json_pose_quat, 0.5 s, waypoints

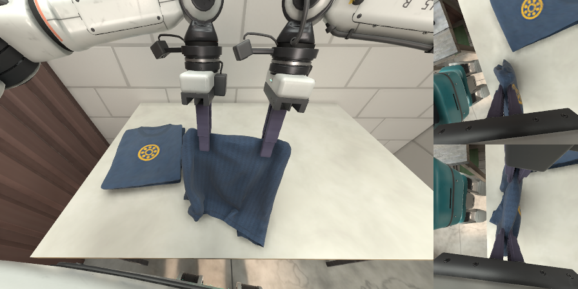R 396 -71 249, -21 2 -98, 98 0 -21, 9. L 396 75 247, -20 -1 -98, 98 -1 -20, 10. Base. Head 8 46. Camera 150 11 504, 69 10 -72, 14 -99 0
{"right": {"position": [0.396, -0.071, 0.249], "rotation": [0.080, -0.704, -0.702, 0.069], "gripper": 0.009}, "left": {"position": [0.396, 0.075, 0.247], "rotation": [0.067, -0.705, -0.702, 0.078], "gripper": 0.010}, "base": [0.000, 0.000, 0.000], "head": [0.141, 0.799]}

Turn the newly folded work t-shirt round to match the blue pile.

{"right": {"position": [0.528, -0.072, 0.109], "rotation": [0.059, -0.704, -0.706, 0.042], "gripper": 0.005}, "left": {"position": [0.528, 0.074, 0.108], "rotation": [0.037, -0.706, -0.705, 0.059], "gripper": 0.006}, "head": [0.142, 0.799]}
